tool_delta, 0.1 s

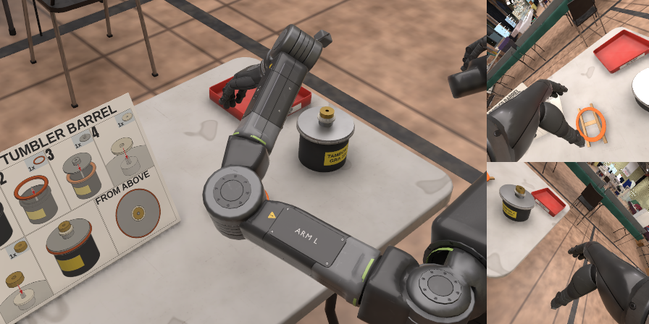R 559 844 1268, 0 100 -1, -71 0 70, 96, tips 15 -12 123, 21 106 124, 4 106 125, -13 107 122, -28 104 102. L 33 818 1094, 0 100 -1, 71 -1 -70, 96, tips 15 12 123, 21 -106 124, 4 -106 125, -13 -107 122, -28 -104 102. Base. Camera 1062, 0 66 75, 100 -1 0

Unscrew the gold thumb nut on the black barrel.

R500500500 L500500499500500500500 B535478470
